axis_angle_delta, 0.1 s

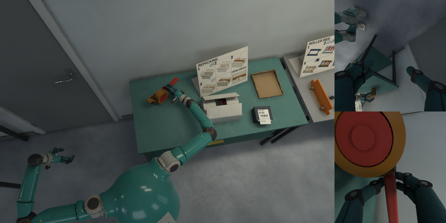R 572 -564 86, 96 24 -14, 14 3 99, 16, tips 0 -17 145, 12 16 147, -12 16 146. L 467 264 229, 15 -40 -91, 94 35 0, 69, tips 0 43 146, 12 -43 146, -12 -43 146. Base. Camera -151 -134 1595, 34 -19 -92, -55 -83 -3

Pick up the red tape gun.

right position: -1.4 -0.5 1.1; rotation: 0.09 -0.69 -0.72 10.4; gripper: 0.1; thumb: 0.0 2.4 -1.2; index: 0.0 -2.0 -0.9; middle: 0.0 -1.9 -0.8
left position: 0.0 0.0 0.0; gripper: 6.9; thumb: 0.0 -0.1 0.0; middle: 0.0 0.0 0.0
base: 0.0 0.0 0.0
